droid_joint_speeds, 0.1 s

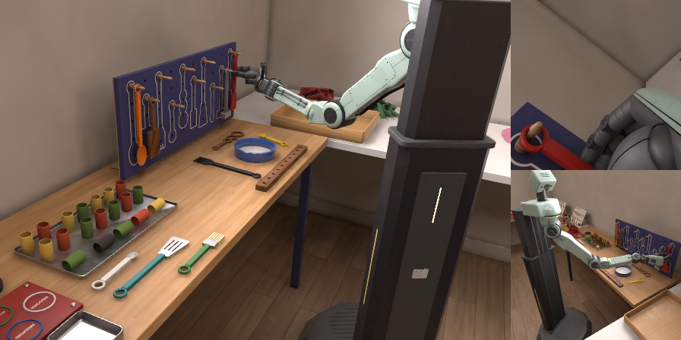R joints -35 37 60 -63 -16 153, 811 485 248, 53 85 0, 85 -53 -2, 12, tips 19 40 149, 31 70 150, 9 71 150, -13 51 68. Torso joints 638. Base. Camera -1281 648 744, 90 -11 -42, -10 -99 5

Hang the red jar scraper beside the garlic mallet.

[0.00, 0.00, 0.00, 0.00, 0.00, 0.00, 0.88, 0.002, -0.013, 0.003, -0.007, 0.015, 0.002, 0.000, 0.000, 0.000, 0.000, 0.000, 0.000, 0.000, 0.000, 0.000, 0.00]
